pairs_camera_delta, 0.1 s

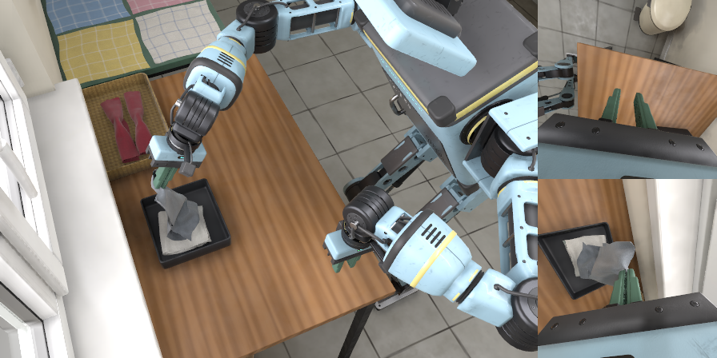R -239 7 1127, -47 66 59, -78 -1 -62, 2. L 159 180 1083, -9 59 80, -92 26 -30, 25. Base. Camera 1148, 0 -56 -83

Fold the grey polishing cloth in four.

R: position x=+12 y=-23 z=-25 rotation rx=+1.9 ry=-0.4 rz=-2.4 grip=-2 | L: position x=+0 y=+0 z=+0
